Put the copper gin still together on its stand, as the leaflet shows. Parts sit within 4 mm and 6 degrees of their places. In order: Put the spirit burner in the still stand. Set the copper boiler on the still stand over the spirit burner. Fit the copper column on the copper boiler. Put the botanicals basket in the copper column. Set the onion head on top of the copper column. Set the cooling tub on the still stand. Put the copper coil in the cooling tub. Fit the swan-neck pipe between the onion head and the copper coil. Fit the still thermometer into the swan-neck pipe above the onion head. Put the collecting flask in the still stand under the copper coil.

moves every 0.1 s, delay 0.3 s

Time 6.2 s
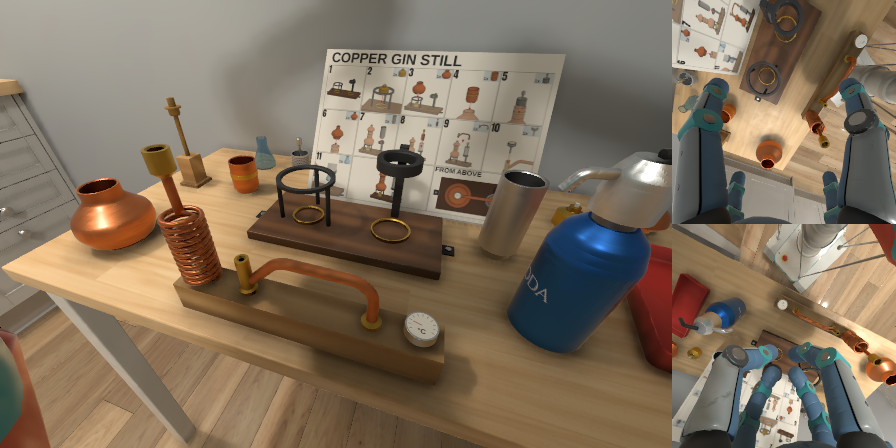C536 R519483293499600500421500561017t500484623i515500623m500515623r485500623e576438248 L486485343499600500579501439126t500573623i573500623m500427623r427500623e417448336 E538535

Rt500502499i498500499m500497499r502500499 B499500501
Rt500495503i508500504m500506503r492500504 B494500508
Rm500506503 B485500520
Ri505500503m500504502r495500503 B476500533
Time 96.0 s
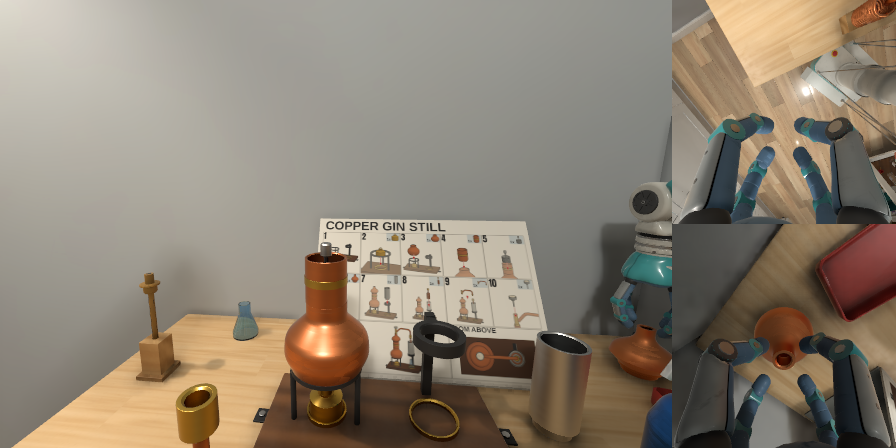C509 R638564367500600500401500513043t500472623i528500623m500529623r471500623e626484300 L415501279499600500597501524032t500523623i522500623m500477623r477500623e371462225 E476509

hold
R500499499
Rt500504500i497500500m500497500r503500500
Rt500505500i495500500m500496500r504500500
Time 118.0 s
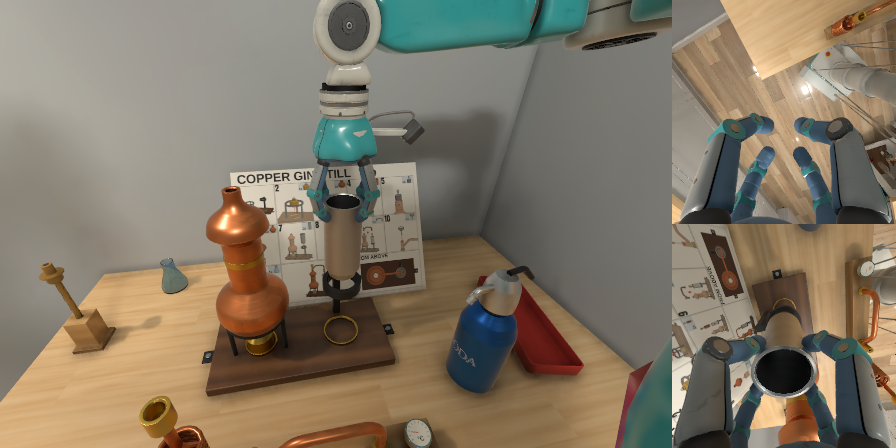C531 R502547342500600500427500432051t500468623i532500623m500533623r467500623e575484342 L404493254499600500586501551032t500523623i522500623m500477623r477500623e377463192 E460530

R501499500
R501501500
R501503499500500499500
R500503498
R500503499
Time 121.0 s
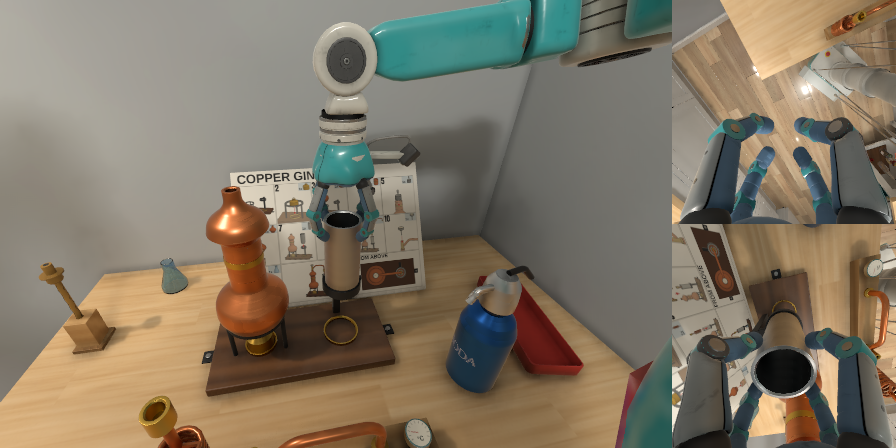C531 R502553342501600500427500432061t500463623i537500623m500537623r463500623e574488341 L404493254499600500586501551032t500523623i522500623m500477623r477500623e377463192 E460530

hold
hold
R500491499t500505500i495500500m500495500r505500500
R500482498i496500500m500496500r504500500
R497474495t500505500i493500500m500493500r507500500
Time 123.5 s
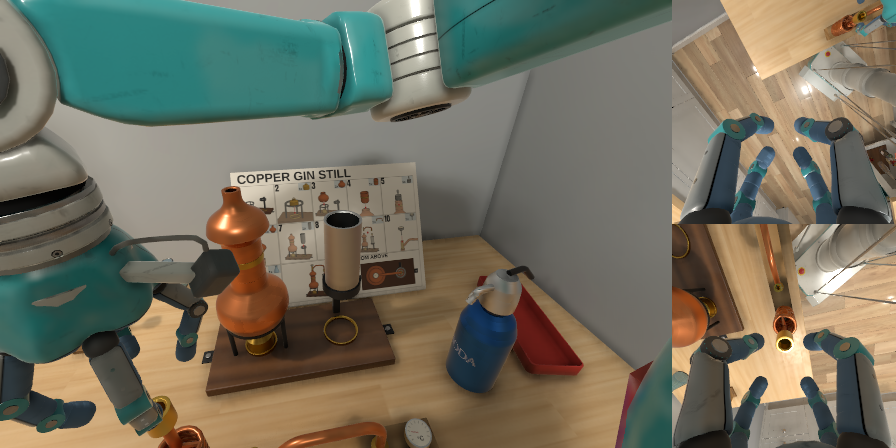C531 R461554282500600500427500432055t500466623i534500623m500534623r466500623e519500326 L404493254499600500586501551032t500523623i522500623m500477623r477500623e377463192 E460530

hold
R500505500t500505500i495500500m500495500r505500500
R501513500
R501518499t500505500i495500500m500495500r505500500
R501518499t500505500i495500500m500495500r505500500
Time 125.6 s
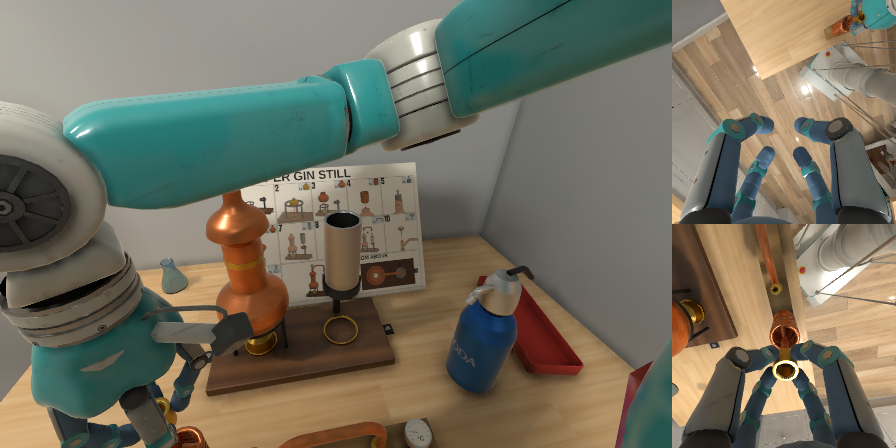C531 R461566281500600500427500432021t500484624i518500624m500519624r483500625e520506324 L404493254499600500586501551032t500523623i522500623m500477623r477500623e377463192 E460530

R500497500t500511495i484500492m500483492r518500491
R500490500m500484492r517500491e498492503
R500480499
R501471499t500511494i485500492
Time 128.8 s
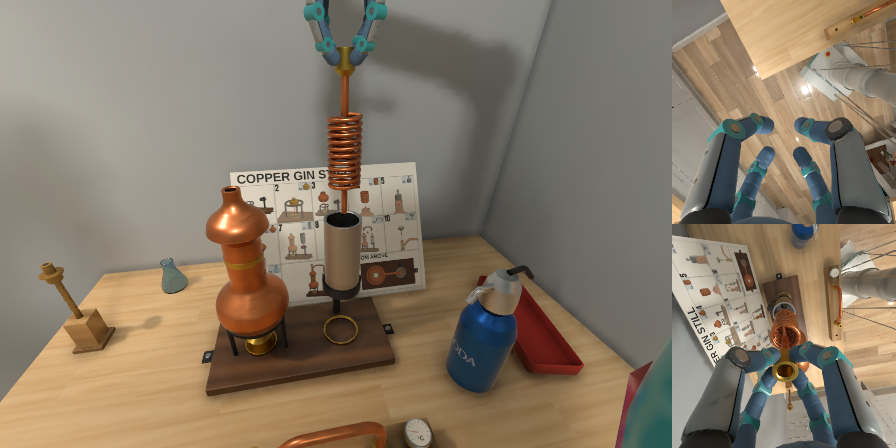C531 R502498342500600500427500432018t500486623i516500622m500517622r485500623e574458341 L404493254499600500586501551032t500523623i522500623m500477623r477500623e377462192 E460530

R500518499
R500518499
R501514499
R501510499
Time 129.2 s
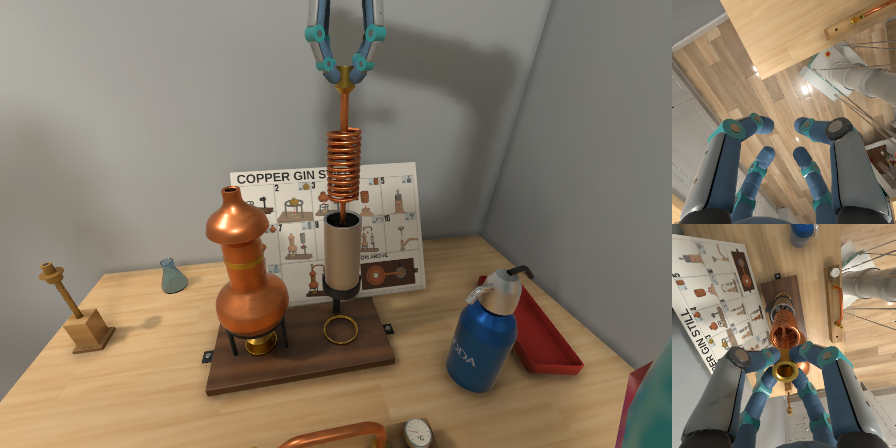C531 R502504342500600499427499432018t500486623i516500622m500517622r485500623e575460342 L404493254499600500586501551032t500523623i522500623m500477623r477500623e377462192 E460530

R501509499
R501510499
R501513499
R500517499
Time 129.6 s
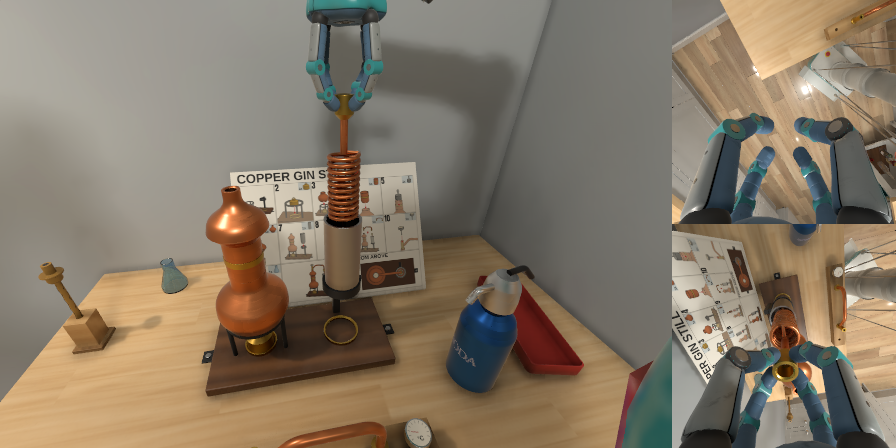C531 R502510342500600499427499432018t500486623i516500622m500517622r485500623e575463342 L404493254499600500586501551032t500523623i522500623m500477623r477500623e377462192 E460530

R500520499
R501523499
R501524499
R501523499
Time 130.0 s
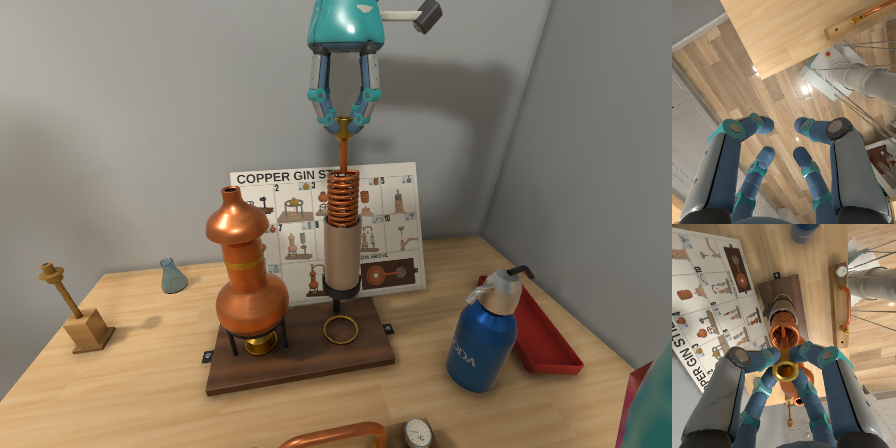C531 R502518342500600499427499432018t500486623i516500622m500517622r485500623e575466342 L404493254499600500586501551032t500523623i522500623m500477623r477500623e377462192 E460530

R501520499
R500516499
R501514499
R501510499e500502500
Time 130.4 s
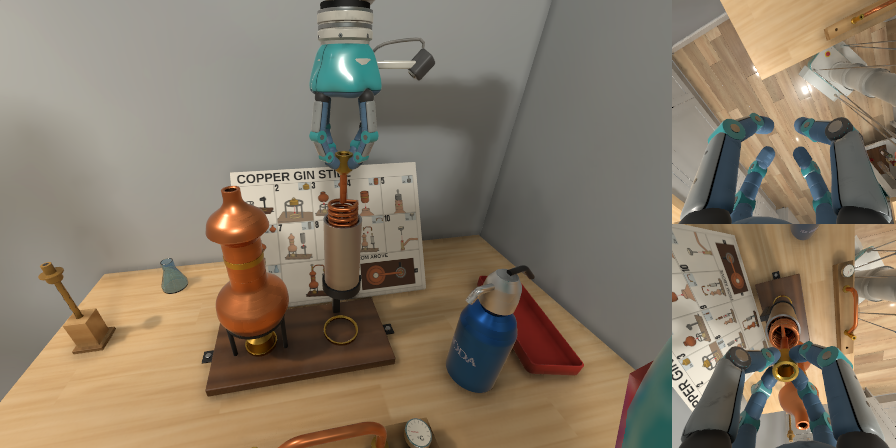C531 R502529342500600499427499432018t500486623i516500622m500517622r485500623e575471342 L404493254499600500586501551032t500523623i522500623m500477623r477500623e377462192 E460530

R501507499
hold
R500500499
hold
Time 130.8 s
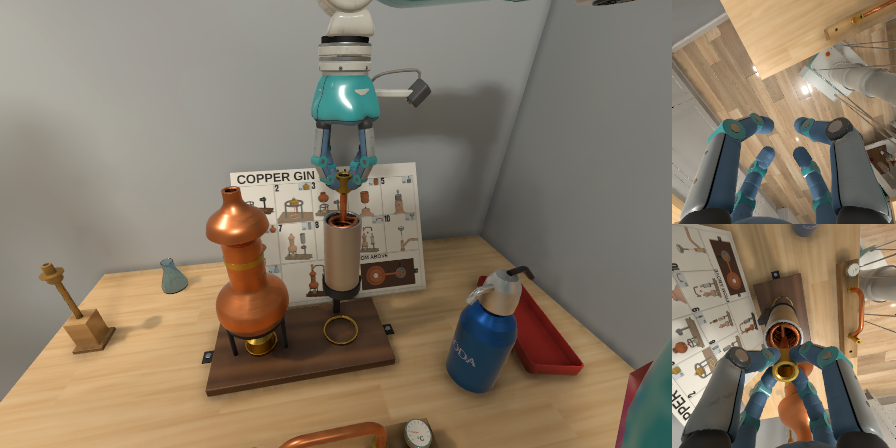C531 R502535341500600499427499432018t500486623i516500622m500517622r485500623e575474342 L404493254499600500586501551032t500523623i522500623m500477623r477500623e377463192 E460530

R501498499
hold
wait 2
R501498499
hold
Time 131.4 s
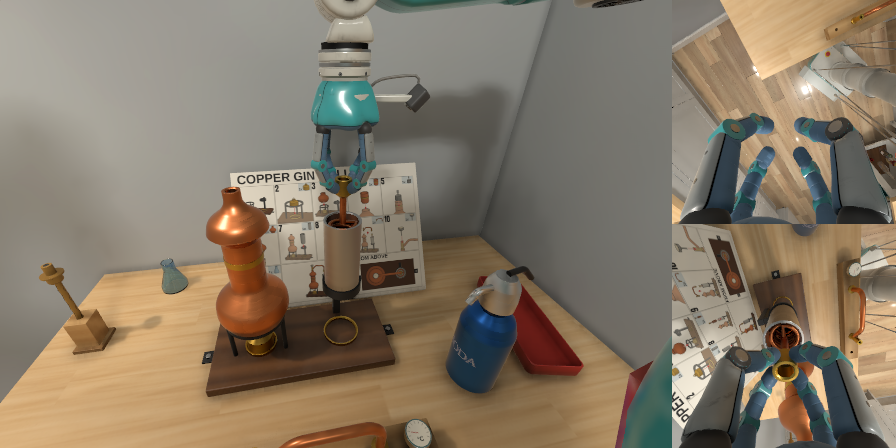C531 R502536341500600499427499432018t500486623i516500622m500517622r485500623e575474342 L404493254499600500586501551032t500523623i522500623m500477623r477500623e377463192 E460530

hold
R501499499
R501500499t500514492i479501487m499478487r523501486
R501502499i479501487m499478487r523501486
R500502499i479501487m499478487r523501486
R500502499i479501487m499478487r523501486
R501502500i479501487m499478487r523501486
R501502500i479501487m499478487r523501486
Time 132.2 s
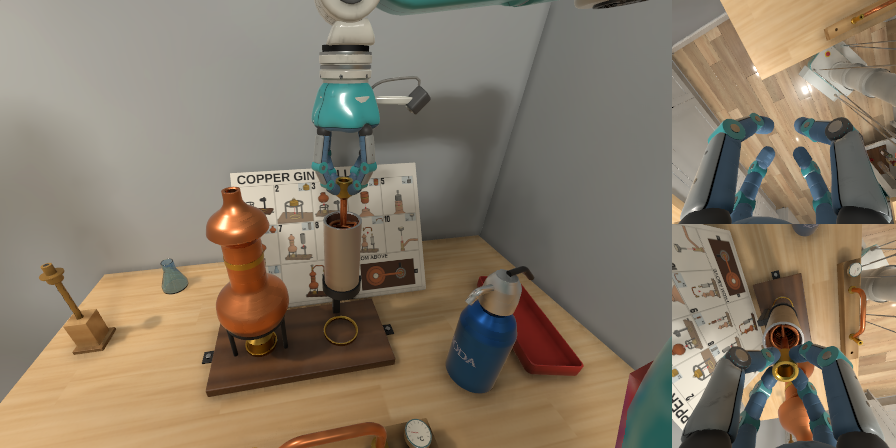C531 R502537341500600499427499432018t500486623i516500622m500517622r485500623e575475342 L404493254499600500586501551032t500523623i522500623m500477623r477500623e377463192 E460530

Ri479501488m499478488r523501487
R501498499i479501488m499478488r523501487
Ri479501488m499478488r523501487
Ri479501488m499478487r523501486
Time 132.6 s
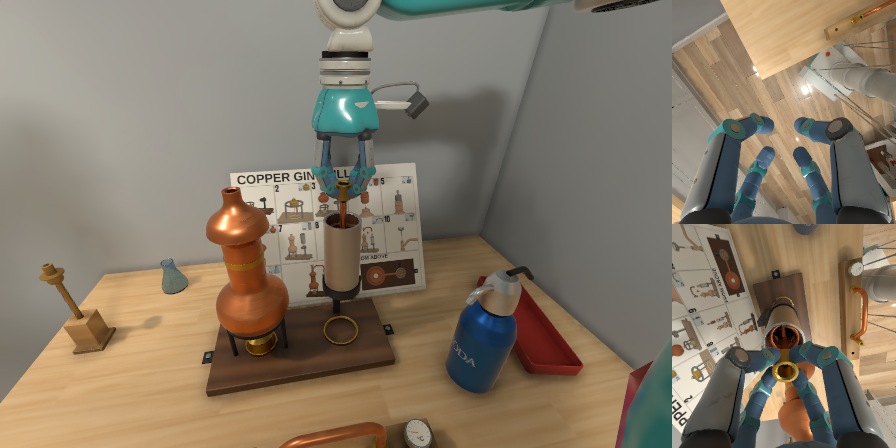C531 R502538342500600499427499432017t500486623i516500622m500517622r485500623e575476342 L404493254499600500586501551032t500523623i522500623m500477623r477500623e377463192 E460530

Ri479501488m499478487r523501486
Ri479501488m498478487r523501486
Ri479501487m498478487r523501486
Rt500512494i483501491m499482490r519501490
R501499499t500504498i493500497m499493497r508500497
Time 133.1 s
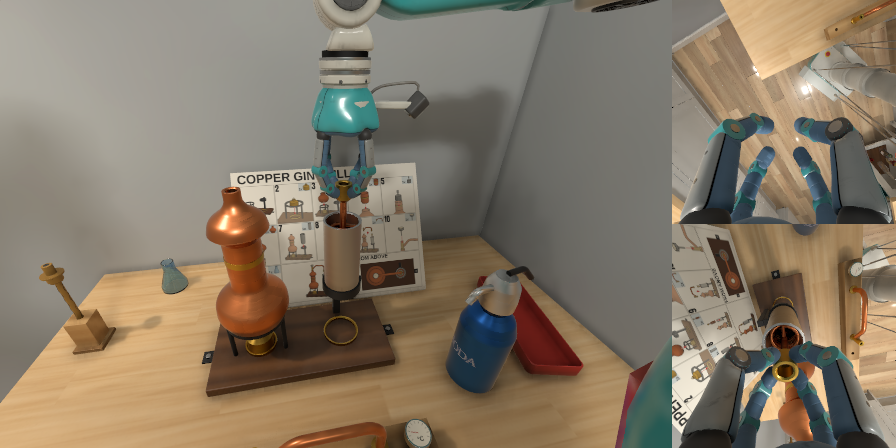C531 R502538342500600499427499432018t500486623i516500622m500517622r485500623e575475342 L404493254499600500586501551032t500523623i522500623m500477623r477500623e377463192 E460530

Rt500499500i501500500m500501500r499500500
Rt500498500i502500500m500502500r498500500
Rt500497500i503500500m500503500r497500500
Rt500496500i504500500m500503500r497500500
Rt500489500i511500500m500511500r488500499
Rt500483500i516500500m500516500r483500499
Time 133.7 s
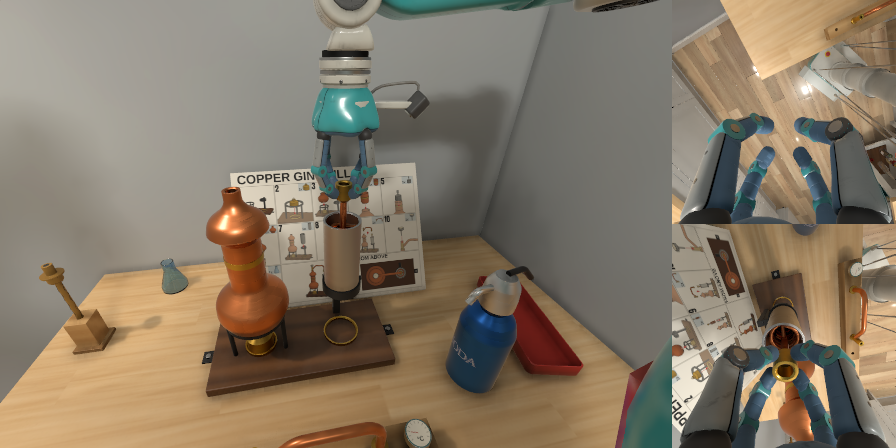C531 R502538342500600499427499432022t500483623i518500623m500519623r483500624e575475342 L404493254499600500586501551032t500523623i522500623m500477623r477500623e377463192 E460530

Rm500513500r485500500
hold
hold
hold
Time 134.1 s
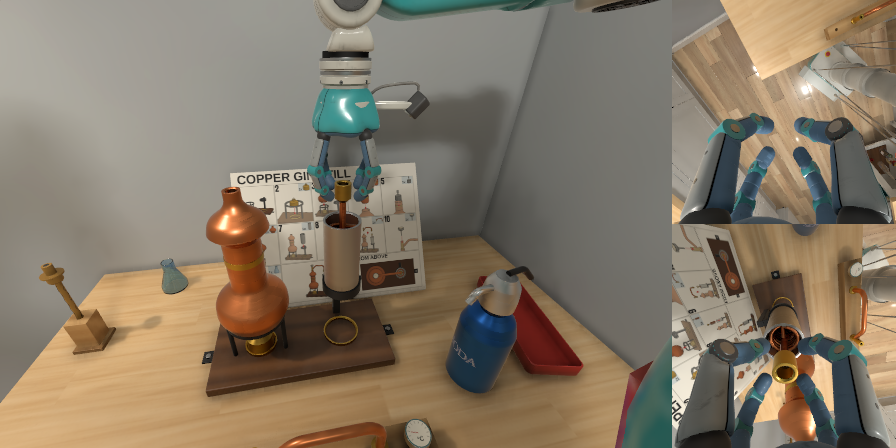C531 R502538342500600499427499432048t500469623i530500623m500531623r470500623e575475342 L404493254499600500586501551032t500523623i522500623m500477623r477500623e377463192 E460530

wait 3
R500498499
R500497499
R501491499
R501483499
R500475495
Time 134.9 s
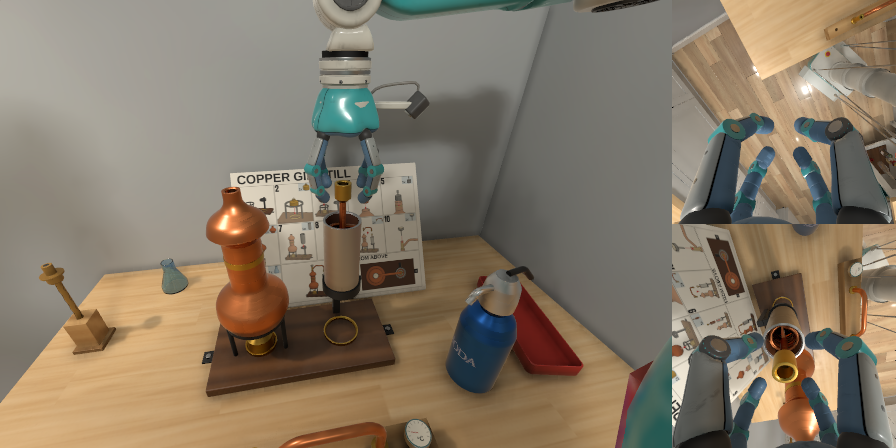C531 R502538342500600499427499432057t500465623i536500623m500536623r464500623e575475342 L404493254499600500586501551032t500523623i522500623m500477623r477500623e377463192 E460530

R498471488
R497485473500498500500
R495505460500496500500
R495520455500496500500
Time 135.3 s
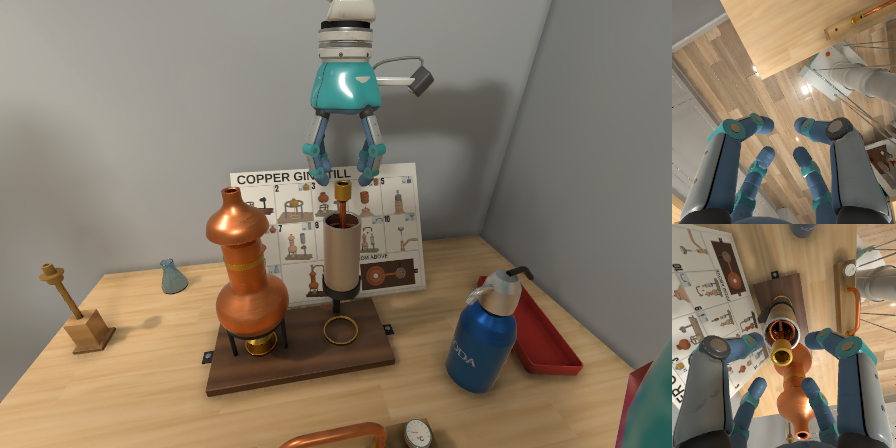C531 R502530340500600499426499432057t500465623i536500623m500536623r464500623e575473342 L404493254499600500586501551032t500523623i522500623m500477623r477500623e376463192 E460530

R495527456500496500500
R495531457500495500500
R494531458500495500500
R495532459500495500500
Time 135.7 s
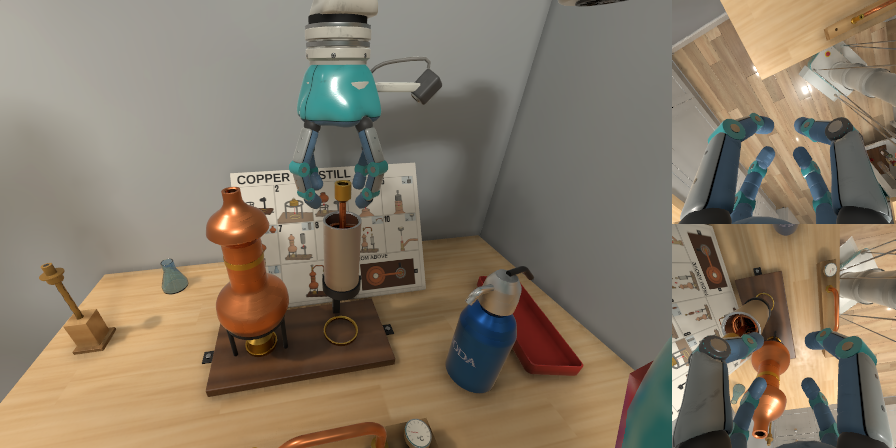C531 R500534324500600499430499429057t500465623i536500623m500536623r464500623e571474343 L404493254499600500586501551032t500523623i522500623m500477623r477500623e377463192 E460530

R495534460500495500500
R496536463500495500500
R496538466500495501500
R497540471500495501500
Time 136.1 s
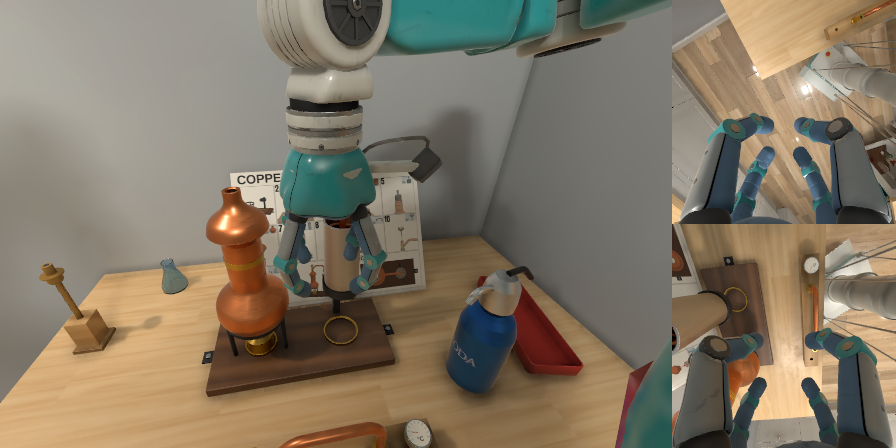C531 R497548305500600499436499423057t500465623i536500623m500536623r464500623e562486343 L404493254499600500586501551032t500523623i522500623m500477623r477500623e377463192 E460530

R498542477501496500500
R499538484501497500500
R500533491
R500525496e498511494
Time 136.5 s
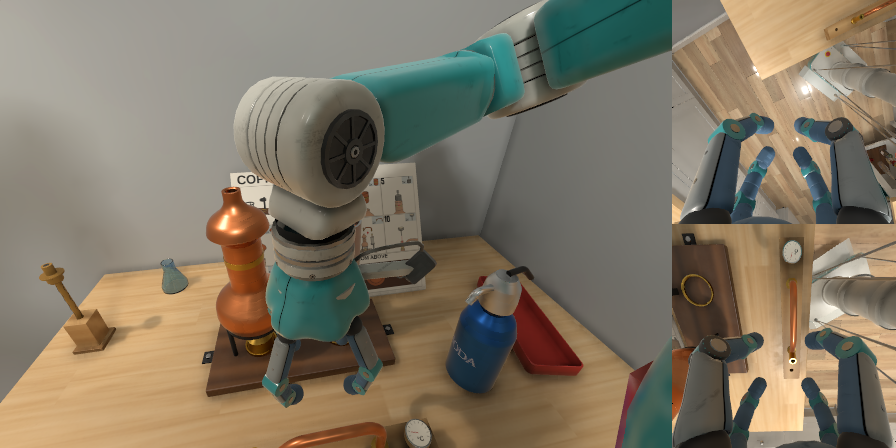C531 R495566292500600499442499419057t500465623i536500623m500536623r464500623e552500338 L404493254499600500586501551032t500523623i522500623m500477623r477500623e377463192 E460530

R500517498
R500508499
hold
hold
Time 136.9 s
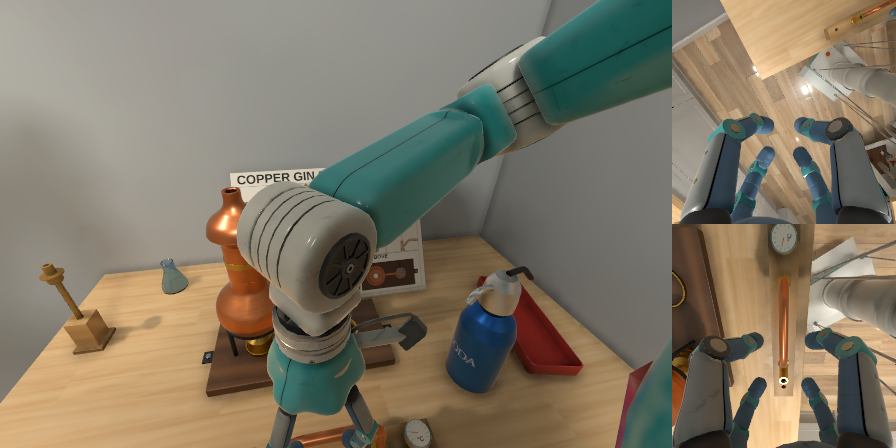C531 R495580288500600500443500418057t500465623i536500623m500536623r464500623e550509334 L404493254499600500586501551032t500523623i522500623m500477623r477500623e376463192 E460530

R501505500t500503500i497500500m500497500r504500500
R501512500t500505500i490500500m500490500r505500500
R500516500m500495500r505500500
R500516500t500505500i496500500m500495500r505500500
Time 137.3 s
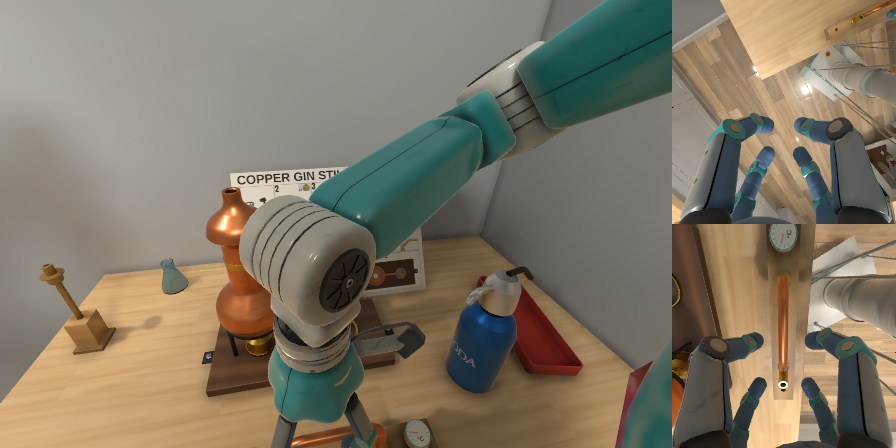C531 R495581288499600500443500418057t500465623i536500623m500536623r464500623e550510333 L404494254499600500586501551032t500523623i522500623m500477623r477500623e376463192 E460530

R501513500t500505500i497500500m500496500r505500500
R501509500t500501500i499500500m500499500r502500500
Rt500505499i491500498m500492498r508500498
R500500499t500502500i499500500m500498500r502500500
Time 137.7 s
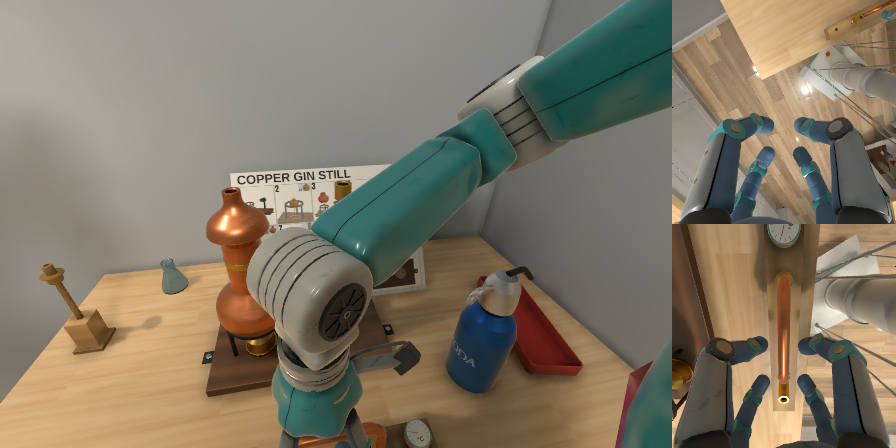C531 R495589288500600500443500418044t500471623i528500623m500529623r470500623e550513332 L404494254499600500586501551032t500523623i522500623m500477623r477500623e377463192 E460530

R500499499t500506499i493500498m500492498r508500498
Rt500499501i503500501m500502501r499500501
hold
hold
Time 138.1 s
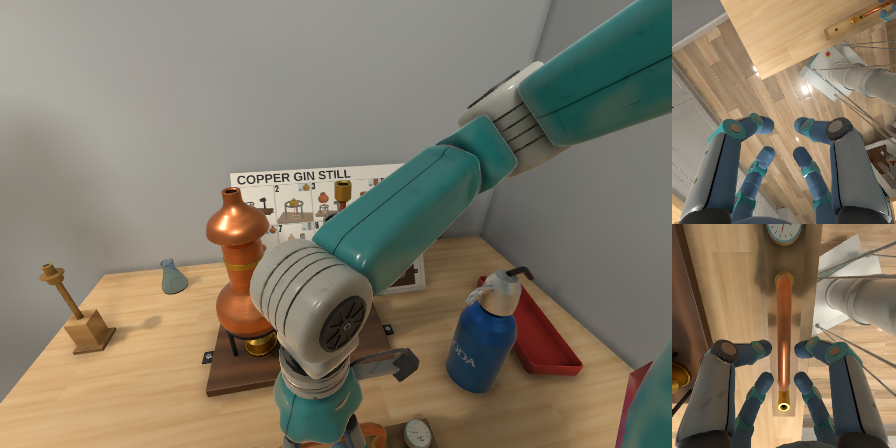C531 R495591288500600500443500418035t500475623i523500622m500524622r475500623e550515331 L404494254499600500586501551032t500523623i522500623m500477623r477500623e376463192 E460530

Rt500505500i497500501m500496501r504500500
Rr505500500
Rt500506500i495500500m500495500r505500500
Rt500505500i494500500m500494500r505500500
Rt500505500i494500500m500494500r505500500
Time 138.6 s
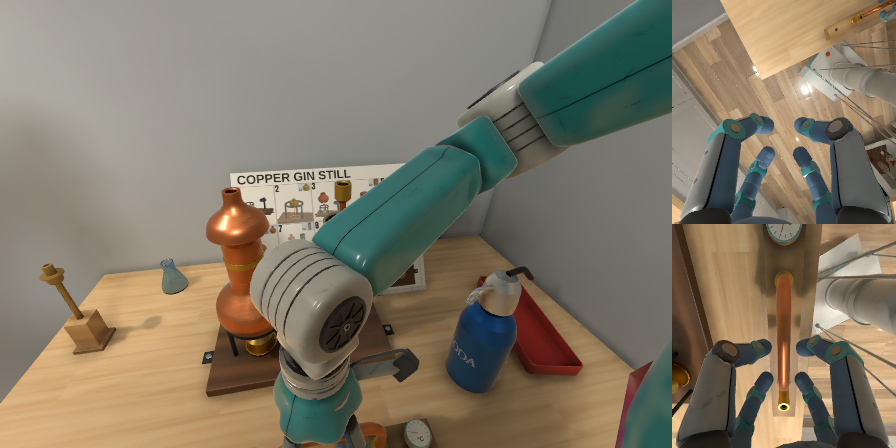C531 R495591288500600500443500418036t500475623i525500623m500525623r476500623e550515331 L404494254499600500586501551032t500523623i522500623m500477623r477500623e376463192 E460530

Rt500505500i494500500m500494500r505500500
Rt500506500i494500500m500494500r505500500
Rt500502499i498500499m500497499r502500499
Rt500507496i490500495m500489494r510500495
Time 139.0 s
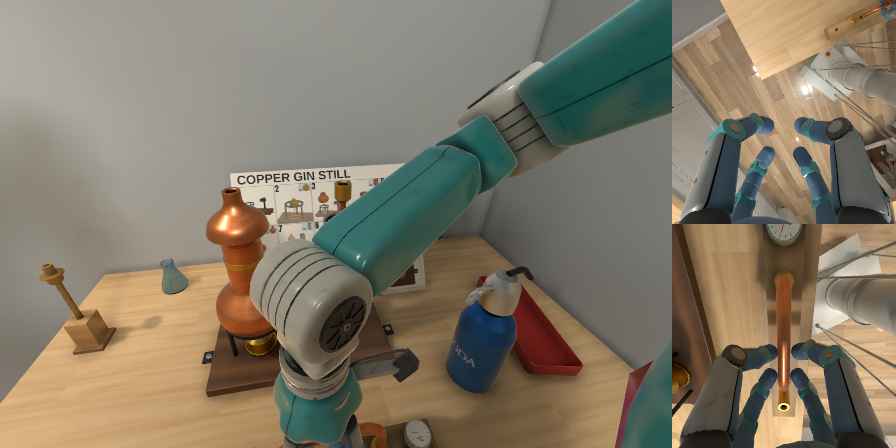C531 R495591288500600500443500418022t500483623i518500624m500518624r482500623e550515331 L404494254499600500586501551032t500523623i522500623m500477623r477500623e376463192 E460530

Rt500513492i482500489m500480488r518500489
Rt500516490i477500486m500476485r522500486
Rt500515491i479500487m500478486r521500487
R500494499r520500488
R500487499t500514492i480500488
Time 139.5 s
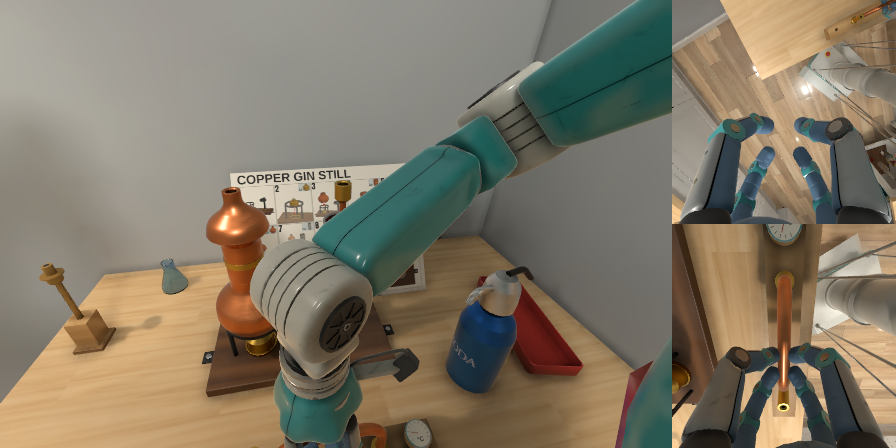C531 R495591288500600500443500418014t500486623i514500622m500514623r486500622e550515331 L404494254499600500586501551032t500523623i522500623m500477623r477500623e377463192 E460530

R500478500m500479487
R500469500
R500462501
R499456502
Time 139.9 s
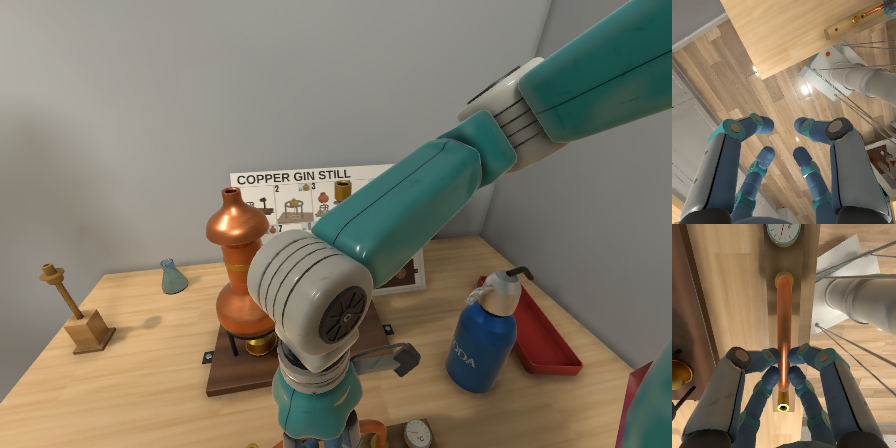C531 R495587288500600500443500418013t500487622i513500622m500513623r486500622e550514331 L404494254499600500586501551032t500523623i522500623m500477623r477500623e376463192 E460530

R499452503
R499450505
R498450508
R497450510
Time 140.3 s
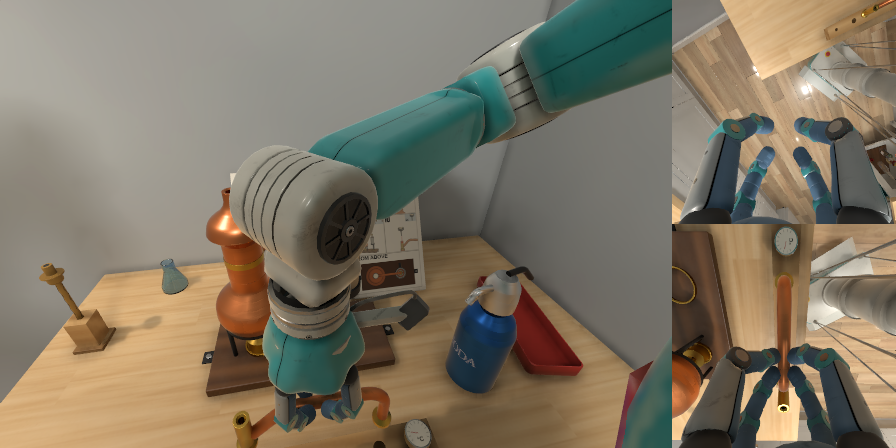C531 R495570289499600500443500418013t500487622i513500622m500513623r486500622e549506336 L404494254499600500586501551032t500523623i522500623m500477623r477500623e376463192 E460530

R497452513
R496453517
R495455521
R494458526
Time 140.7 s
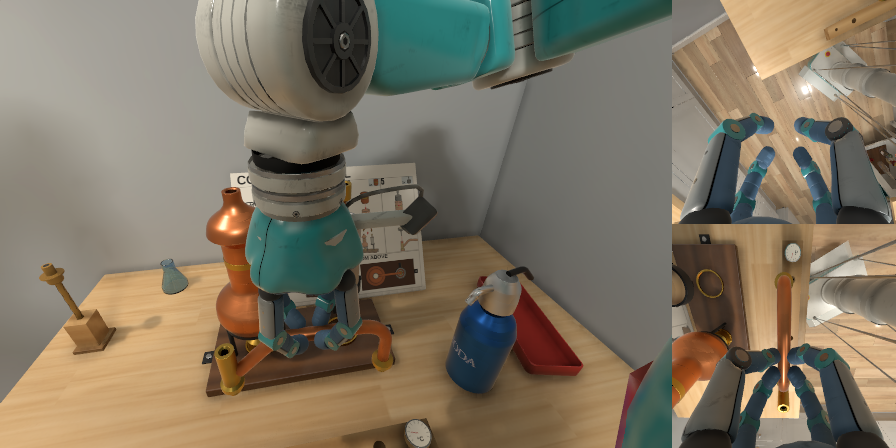C531 R493549293499600500443500418013t500487622i513500622m500513623r486500622e549493340 L404494254499600500586501551032t500523623i522500623m500477623r477500623e376463192 E460530

R493463531
R492467535
R492471538
R492473541500501500500
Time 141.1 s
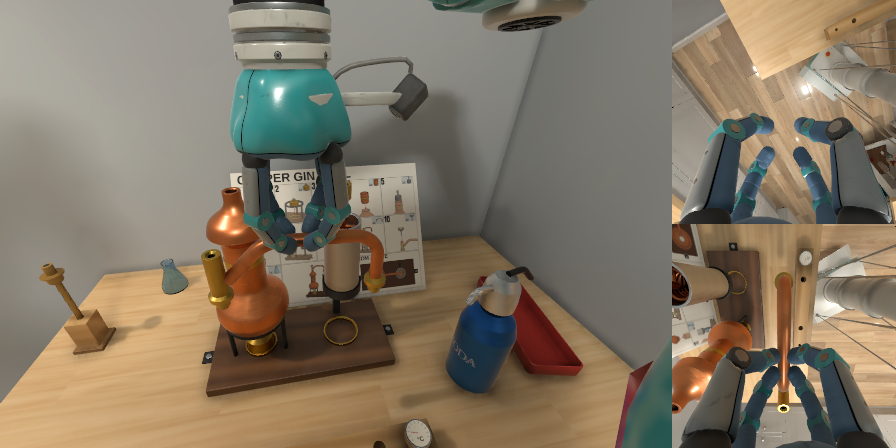C531 R491530303500600500443500418013t500487622i513500622m500513623r486500622e552480343 L404494254499600500586501551032t500523623i522500623m500477623r477500623e377463192 E460530

R492475541
R492477539500500500500
R492482536
R494489532
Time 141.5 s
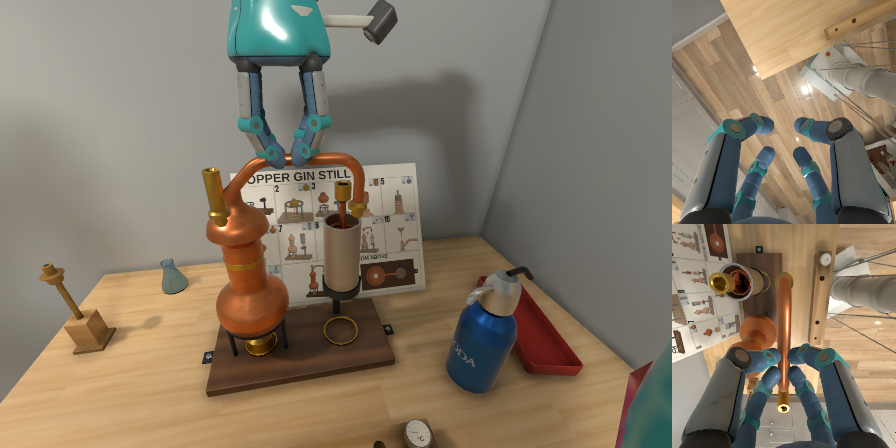C531 R487518321500600500443499418013t500487622i513500622m500513623r486500622e556471344 L404494254499600500586501551032t500523623i522500623m500477623r477500623e376463192 E460530

R496498523
R498506512
R500508503
hold
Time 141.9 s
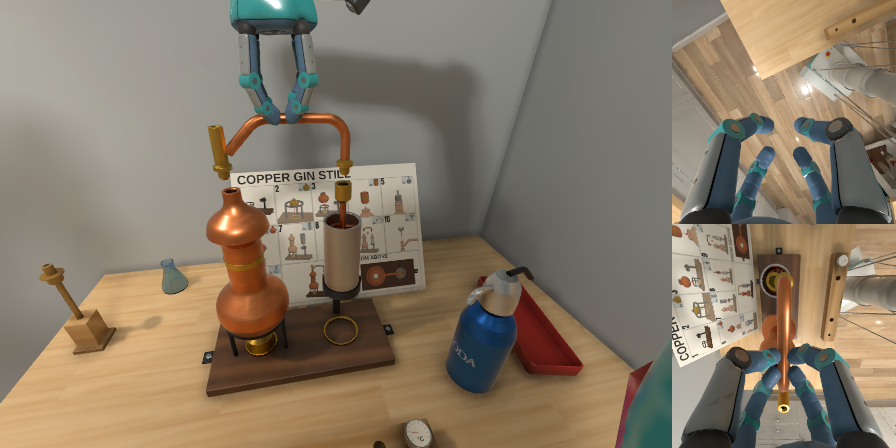C531 R484512336500600499443499418013t500487622i513500622m500513623r486500622e556468344 L404494254499600500586501551032t500523623i522500623m500477623r477500623e377463192 E460530

hold
hold
hold
R501500499
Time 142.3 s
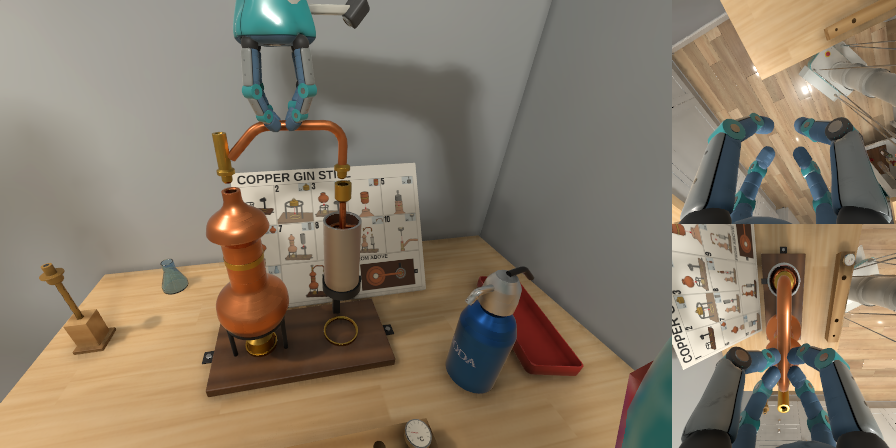C531 R484515338500600500443500418013t500487622i513500622m500513623r486500622e556469344 L404494254499600500586501551032t500523623i522500623m500477623r477500623e377463192 E460530

R500502499500500499500
R500503499500500498500m499478486r519500489
R500503499
R501503499
R501503499
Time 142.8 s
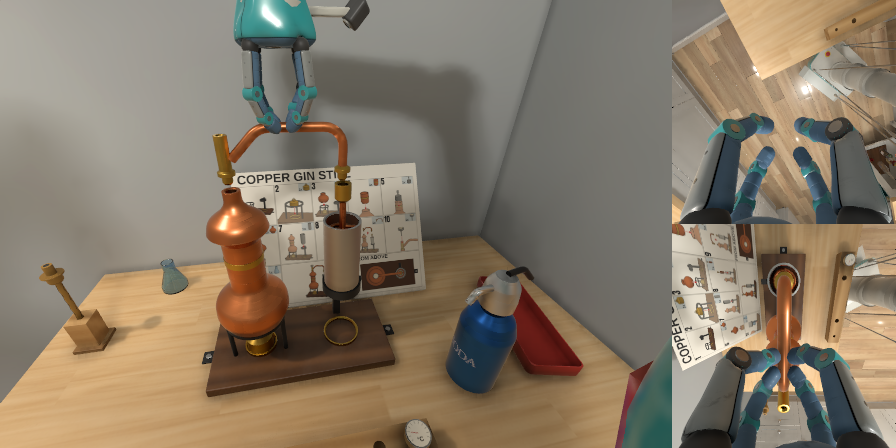C531 R484516338500600500443500418013t500487622i513500622m500513623r486500622e556470344 L404494254499600500586501551032t500523623i522500623m500477623r477500623e376463192 E460530

R501503499
R501503499
R501503499
R501503499
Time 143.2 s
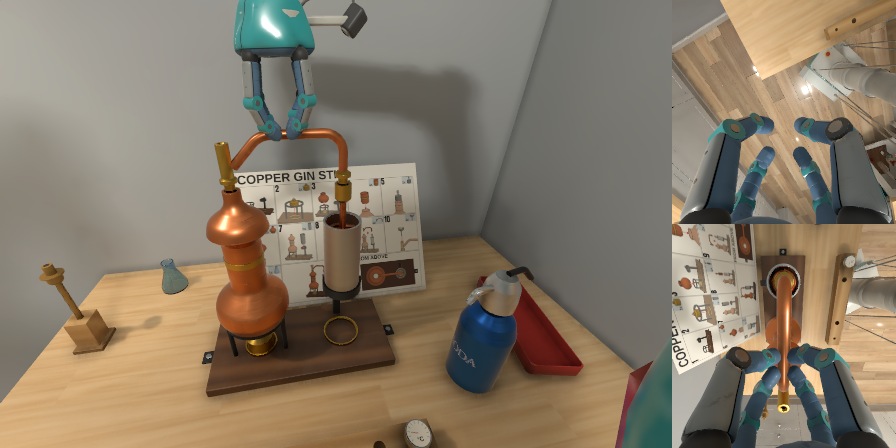C531 R484518338502600500443501418013t500487622i513500622m500513623r486500622e555471344 L404494254499600500586501551032t500523623i522500623m500477623r477500623e376463192 E460530

R500503499
R500503499
R501503499
R501498499
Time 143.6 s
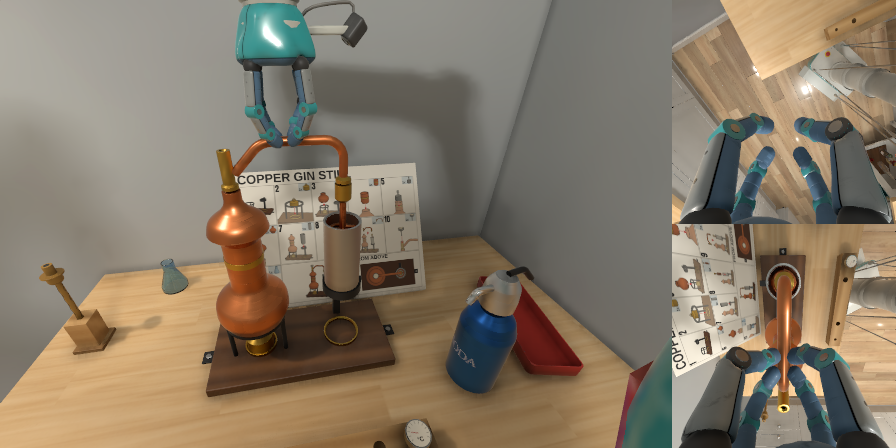C531 R484520338502600500443501418013t500487622i513500622m500513623r486500622e556472344 L404494254499600500586501551032t500523623i522500623m500477623r477500623e377463192 E460530

hold
R500499500
hold
hold
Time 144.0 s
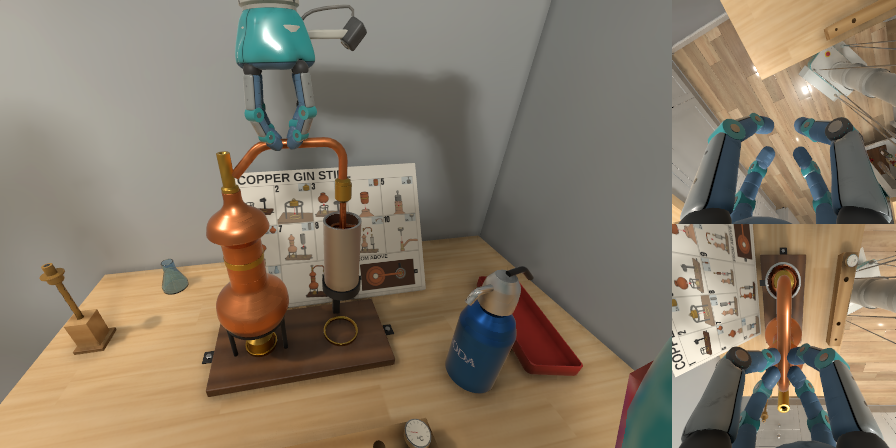C530 R484520338502600500443501418013t500487622i513500622m500513622r486500622e555472344 L404494254499600500586501551032t500523623i522500623m500477623r477500623e376463192 E460530

hold
Rt500511494i485499492m499483490r514499492
Rt500504498i495500498m500494497r505500498
Rt500499500i501500500m500501500r499500500
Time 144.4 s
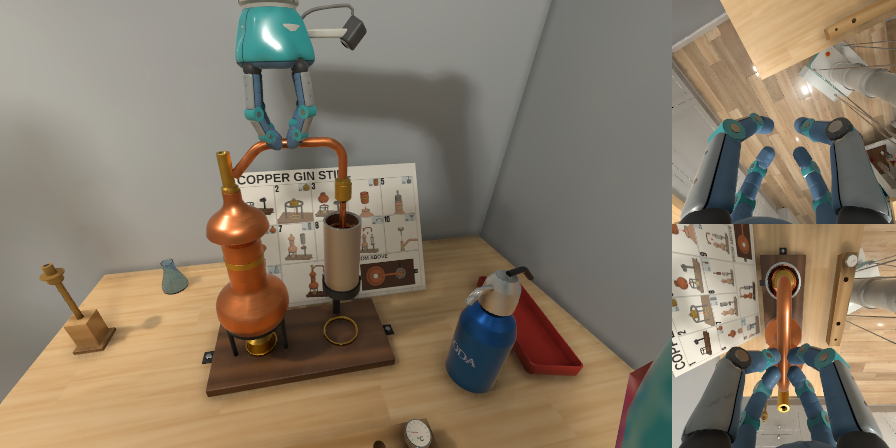C531 R483520338502600500443501418013t500487622i513500622m500513622r486500622e555472344 L404494254499600500586501551032t500523623i522500623m500477623r477500623e376463192 E460530

Rt500498500i502500500m500502500r498500500
Rt500497500i503500500m500503500r497500500
Rt500496500i504500500m500503500r496500500
Rt500487500i514500500m500514500r486500500
Rt500480500i521500500m500521500r478500500
Ri517500501m500517500r484500501
Rt500492500
